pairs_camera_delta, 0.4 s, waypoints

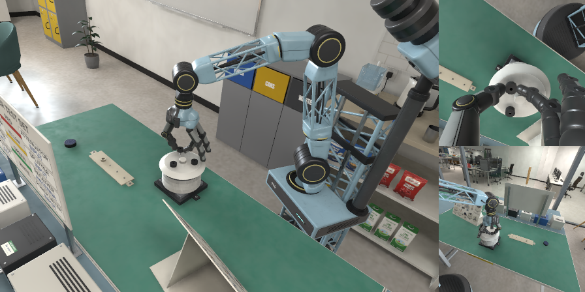R -145 3 1129, -12 81 57, 97 22 -11, 20, tips 0 -24 175, 30 99 175, 0 19 178, -30 95 176. Base. Camera 826, 12 -81 -57

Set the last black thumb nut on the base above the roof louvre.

position x=-1 y=+6 z=+4 grip=-15 thumb thumb_x=+0 thumb_y=+8 thumb_z=-3 index index_x=+0 index_y=+0 index_z=+0 middle middle_x=+0 middle_y=-13 middle_z=-5 ring ring_x=+0 ring_y=+0 ring_z=+0 | base forward=+0 left=+0 turn_left=+0.0
